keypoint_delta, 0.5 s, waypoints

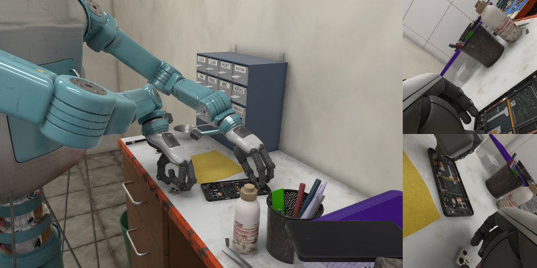R -60 390 663, -8 99 -9, 76 0 -65, 19, tips 16 23 107, 17 71 108, 6 43 74. L 144 373 689, 32 93 -19, -51 34 79, 21, tips 14 -30 124, 21 -65 125, 4 -65 125. Camera 398, 0 35 94, 100 -1 0

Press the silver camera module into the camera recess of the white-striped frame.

R501503500496501503503501497t500500500i500500500m500500501 L500504500498501505502498498t501504500i500500500m500500500
